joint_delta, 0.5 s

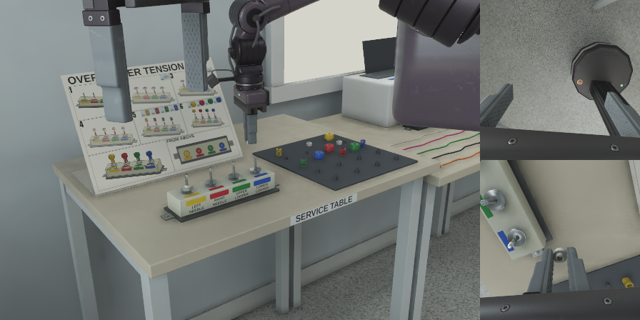R joints 100 46 -116 93 -71 5 94, 506 -262 961, 0 -1 -100, 67 -74 0, 16. L joints 28 138 -10 131 -77 47 119, 286 393 1221, 0 0 -100, 0 -100 0, 110. Torso joints 807. Base. Camera 37 742 1308, 42 -84 -34, -90 -43 -3

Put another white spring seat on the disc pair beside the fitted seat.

R485314522437502528628484 L502499497502501498501500 T501 B500500500
